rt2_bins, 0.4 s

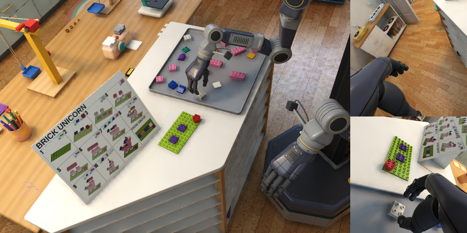R 443 -340 64, 0 0 -100, 97 23 0, 38, tips 15 20 125, 24 74 126, 6 73 125, -10 40 66, -21 39 59. L 516 231 235, 0 0 -100, -100 0 0, 96, tips 15 12 123, 21 -106 124, 4 -106 125, -13 -107 122, -28 -104 102. Base. Camera 909 553 1139, -22 -59 -78, -86 49 -14

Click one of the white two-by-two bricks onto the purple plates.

0 129 128 112 128 128 128 158 128 130 128 128 128 128 128 128 128 128 128 128 128 128 128 128 128 128 128 128 128 0 128 128 128 128 128 128 128 128 128 128 128 128 128 128 128 128 128 128
